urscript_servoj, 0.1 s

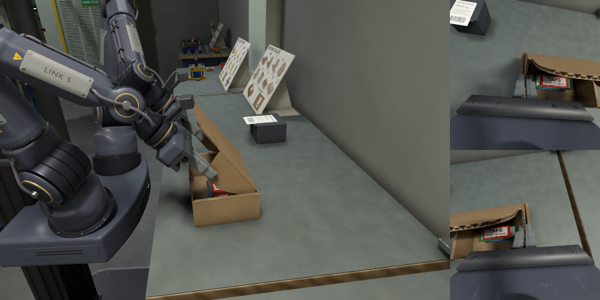R joints 21 -14 25 138 -33 15 22, 392 -209 137, 68 9 -73, 10 -99 -3, 2. L joints -55 20 5 123 -66 57 110, 362 0 137, 67 9 -74, 16 -99 2, 2. Torso joints 450. Base. Camera 419 -777 462, 1 90 -43, 100 -3 -3
servoj([0.3631, -0.2390, 0.4406, 2.4007, -0.5756, 0.2647, 0.3847]) # right
rq_move(250) # right
servoj([-0.9611, 0.3533, 0.0900, 2.1539, -1.1473, 1.0017, 1.9185]) # left
rq_move(250) # left
set_torso([0.450])
set_base([0.000, 0.000, 0.0000])

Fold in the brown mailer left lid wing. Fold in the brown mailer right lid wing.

servoj([0.3766, -0.2408, 0.4486, 2.4164, -0.5922, 0.2510, 0.3968]) # right
rq_move(255) # right
servoj([-0.9707, 0.3624, 0.0875, 2.1744, -1.1705, 0.9918, 1.9603]) # left
rq_move(255) # left
set_base([0.000, 0.000, -0.0001])
